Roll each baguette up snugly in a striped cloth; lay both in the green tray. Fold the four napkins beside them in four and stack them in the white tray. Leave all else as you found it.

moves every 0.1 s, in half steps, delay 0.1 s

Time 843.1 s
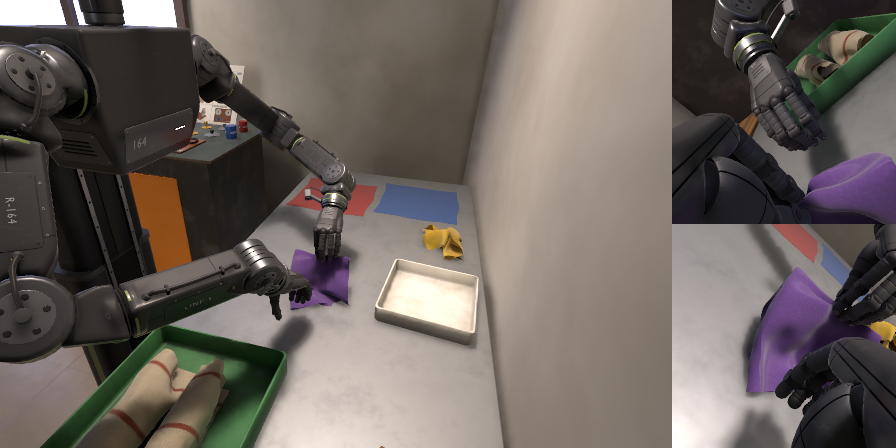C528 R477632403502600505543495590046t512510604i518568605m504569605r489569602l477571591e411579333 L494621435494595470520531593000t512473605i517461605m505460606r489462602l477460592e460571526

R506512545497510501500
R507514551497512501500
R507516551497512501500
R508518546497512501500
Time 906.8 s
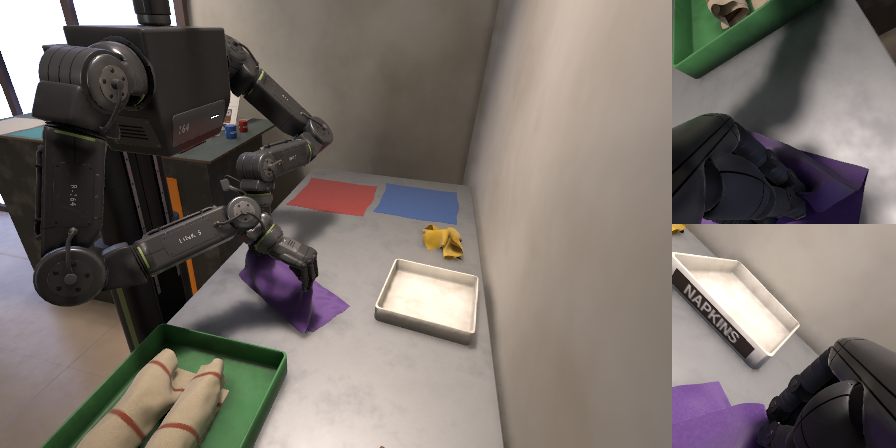C528 R489623413524597496595476479000t515531604i519539604m504532602r490538603l477540592e395592374 L455623444497594534492466594000t512464605i518454607m505455608r489462602l477460592e485574520

R502502501498500499500 L498502503
R502504504498502499500 L500504507e508490502
R506508506498504499500 L505508512500498500500e512484507
R508510510499506497500 L509512517500496500500e514480511
R512514514499508497500 L513516522e518474517
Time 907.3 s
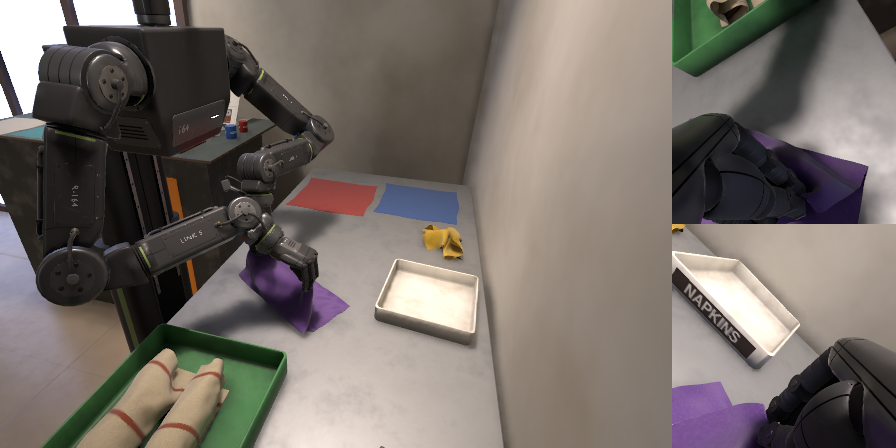C528 R489624413524597495595476479000t515531604i519539604m504532602r490538603l477540592e395592376 L455624445497594534491466594000t512464605i518454607m505455608r489462602l477460592e486573521

R515518518499510497500 L518520525500496500500e518472520
R517522522498510496500 L522524529499494502500e512476528
R516524524498512496500 L524524530499494502500
R518524525498512496500 L523524532499492502500
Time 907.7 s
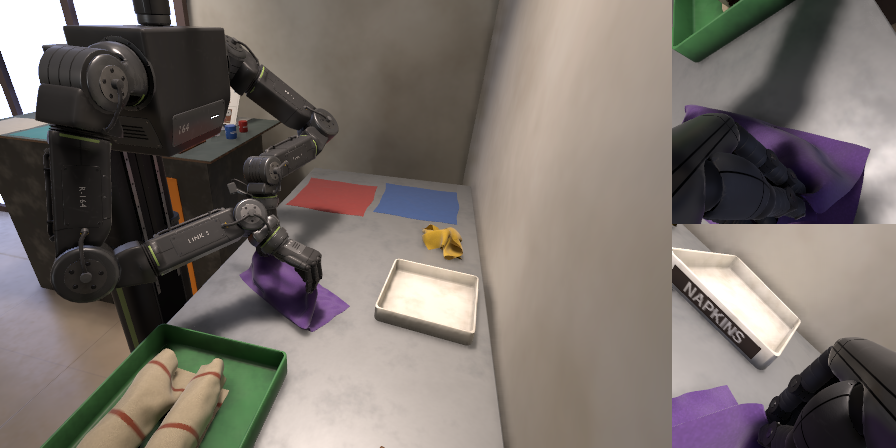C528 R492627416524597493593475474000t515531604i519539604m504532602r490538603l477540592e397595381 L459627449497594534489466593000t512464605i518454607m505455608r489462602l477460592e489569524

R520524526499512495500 L523524532
R522524525499512495500 L524526530502492501500
R522522525499512495500 L524526530500492500500
R524522523499512495500 L523526528500490500500
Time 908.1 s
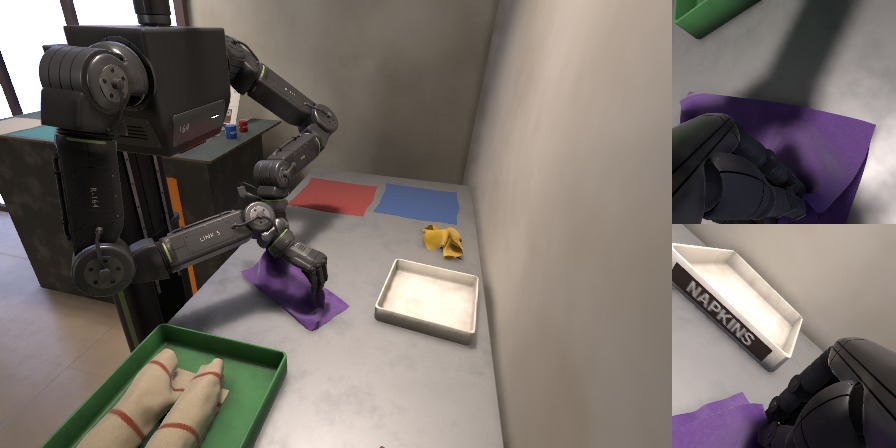C528 R495631420526596491591472468000t514531604i519539604m504532602r490538603l477540592e399597389 L463631454495594534485466593000t512464605i518454607m505455608r489462602l477460592e488567530

R523522520498512496500 L520524526500492500500
R518522517498512496500 L516522521500492500500
R513520513499512497500 L510520515
R508516507499510497500 L505518508500496500500
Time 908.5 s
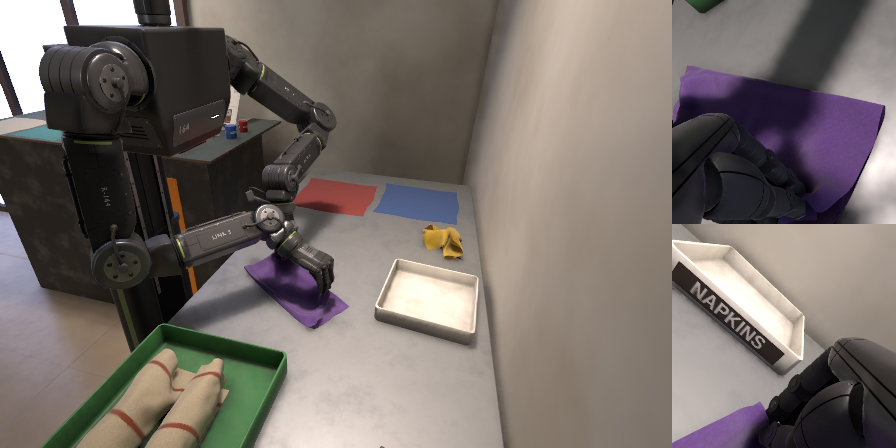C528 R499635424527595488587470462000t514531604i519539604m504532602r490538603l477540592e402599396 L467635458493594534480466592000t512464605i518454606m505455608r489462602l477460592e487567534

R503512499499508497500 L499514502
R499510497 L496510500
L494508499
R498504496 L494504499
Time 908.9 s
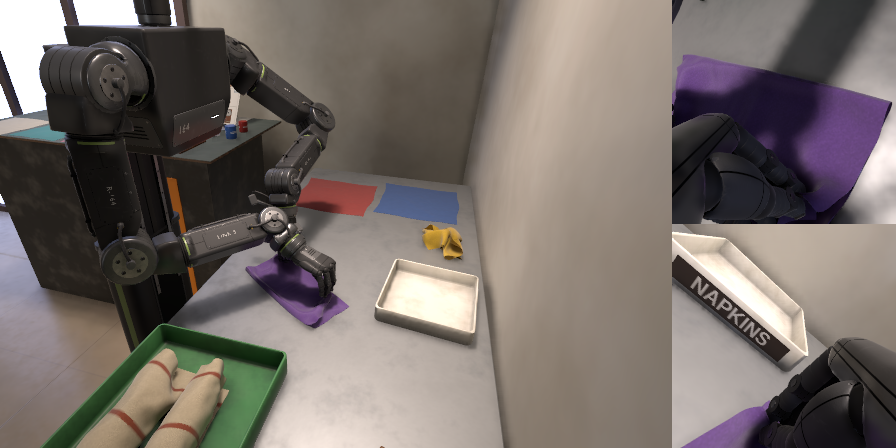C528 R500638425528595486585469457000t514531604i519539604m504532602r490538603l477540592e403599400 L468638459493594534479466591000t512464605i518454606m505455608r489462602l477460592e486567535

hold
hold
hold
Lt503476490i498515494m499510495r500498501l499498501
Lt501495497i499499499m498497498r499489501l497490502
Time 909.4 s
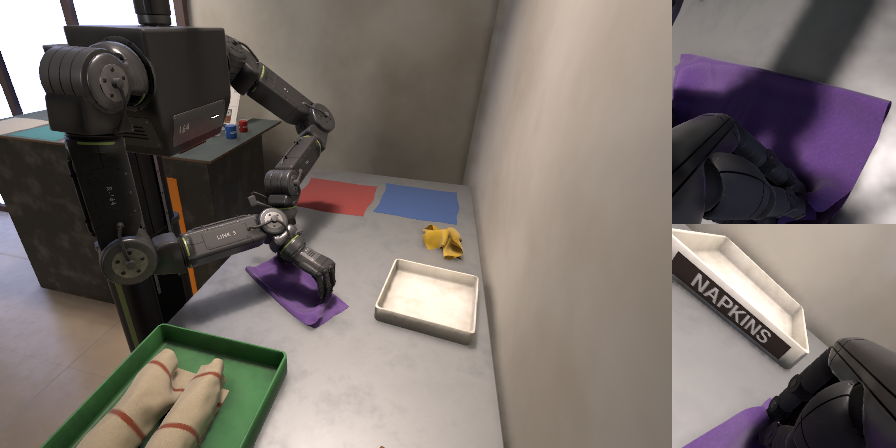C528 R499638425528595486585469457000t514531604i519539604m504532602r490538603l477540592e403599400 L468638458493594534478466591000t512464605i518454607m505455608r489461602l477460592e486568535

Lt501518500i500483500m499479500r499478501l498476501
Lt502526499i501479499m501479498r499476500l500475499
Lt501526499i501480498m501484498r501484499
Lt500514499i500490499m501492498r501490499l501491499
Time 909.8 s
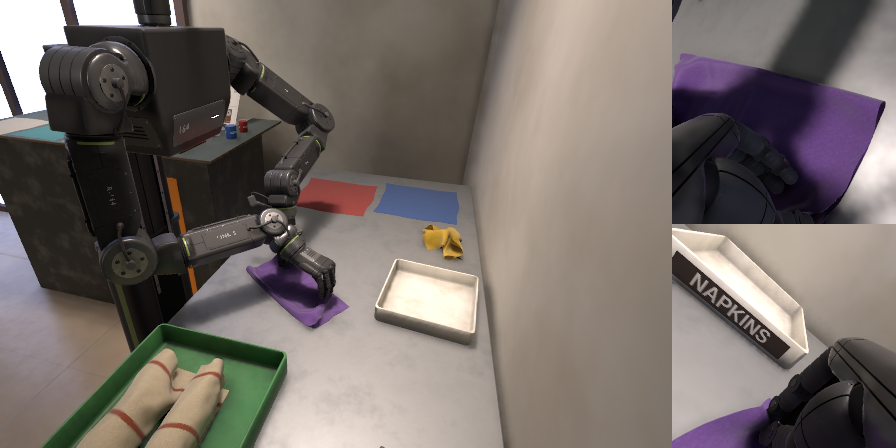C528 R500638425528595486585469457000t514532604i519539605m504532602r490538603l477540592e403599400 L468638459492594534479466591033t513482605i517437606m503436606r488439603l475436593e486568535

Lt500505500i500497500r501494499l501495499
Lt500501500m500499500
hold
Ll501500500
hold
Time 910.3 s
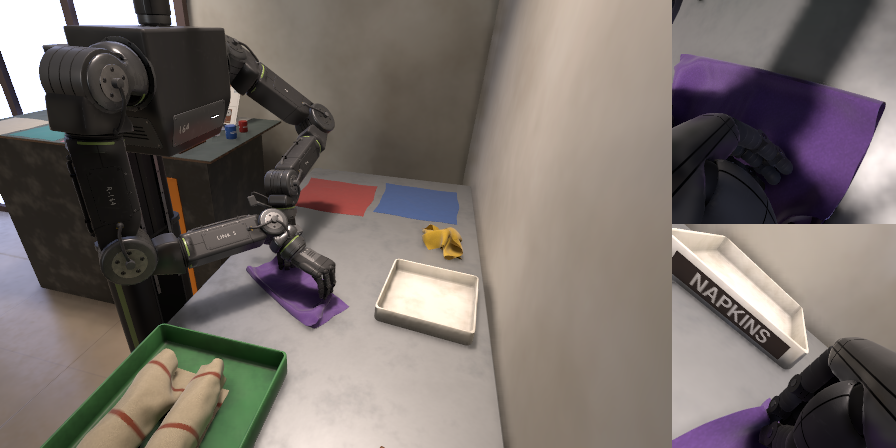C528 R500638425528595486585469457000t514532604i519539605m504532602r490538603l477540592e403599399 L468638458492594533479466592046t513490604i517431606m504431605r489431602l477429592e486568535

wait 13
L498500499
L498500496
hold
hold
hold
hold
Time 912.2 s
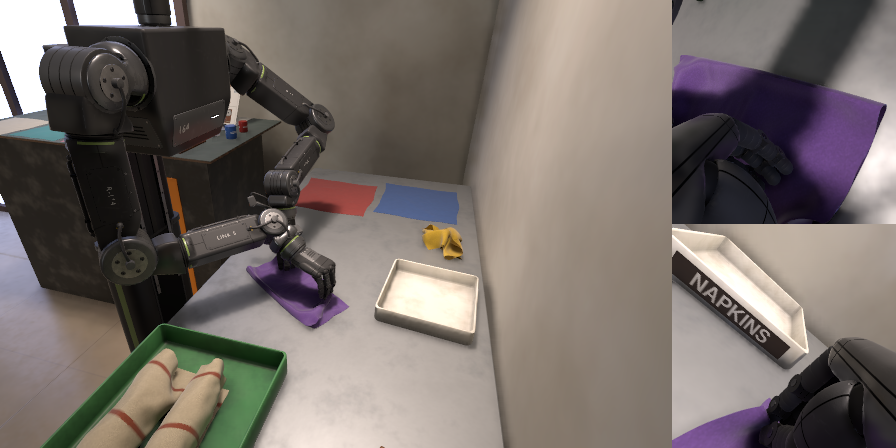C528 R500638425528595486585469457000t514532604i519539605m504532602r490538603l477540592e403599399 L468638458492594533479466592046t513490604i517431606m504431605r489431602l477429592e486568534

L499494502
L500488504498500499500
L502478508496500500500
L502470513492500498500
L508462518489500498500
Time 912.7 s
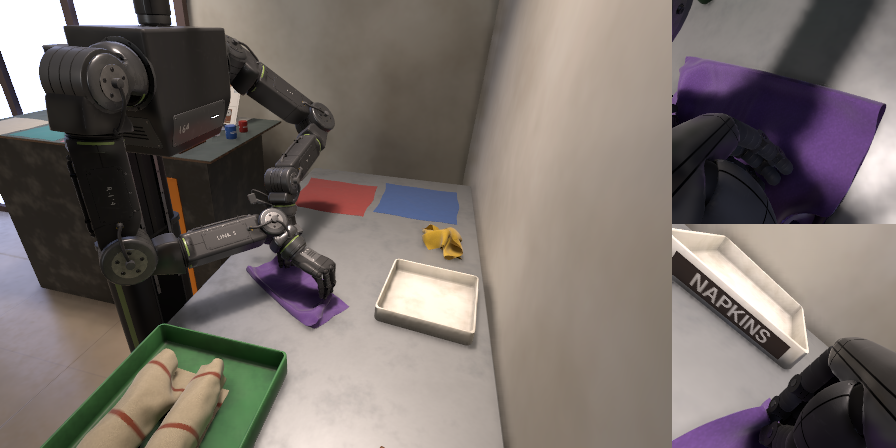C528 R500638425527595487585470457000t514532604i519539605m504532602r490538603l477540592e403599399 L468636459493594532479467592046t513490604i517431606m504431605r489431602l477429592e486567536

L512458523488500497500
L522456529484502495500
L530456532481502496500
L539458537480502495500
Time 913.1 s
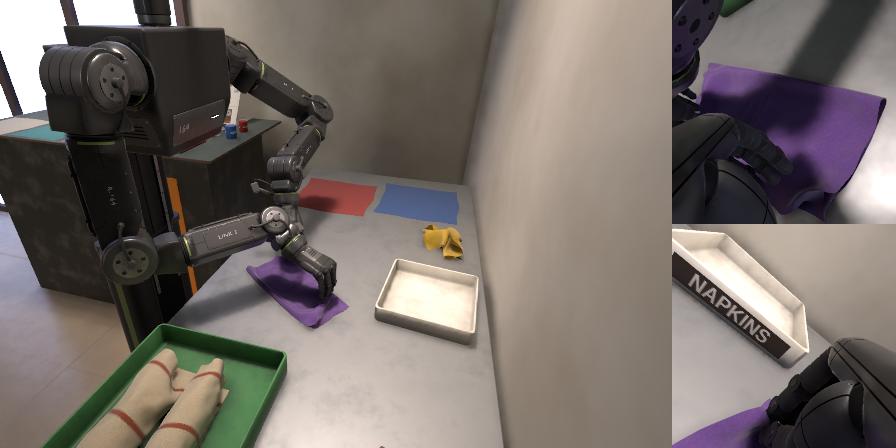C528 R500638425525596489585472455000t514532604i519539605m504532602r490538603l477540592e404599400 L470631463495597525479474594046t513490604i517431606m504431605r489431602l477429592e484563543

L542460539479502497500
L545466543477504496500e478440568
L544472544479504497500
L544474544480504495500
